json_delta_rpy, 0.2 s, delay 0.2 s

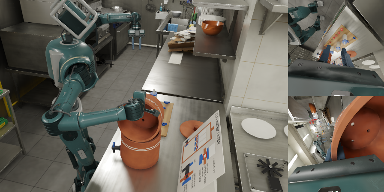R 310 -418 353, 50 82 -29, -14 -25 -96, 9. L 481 199 377, -8 -37 -92, 99 -15 -2, 36. Base. Camera -24 -1287 919, 31 80 -51, 94 -34 4

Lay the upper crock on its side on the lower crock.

{"right": {"position": {"x": -0.6, "y": -1.5, "z": 14.3}, "rotation": {"roll": 1.2, "pitch": -0.8, "yaw": 0.1}, "grip": 0.00}}
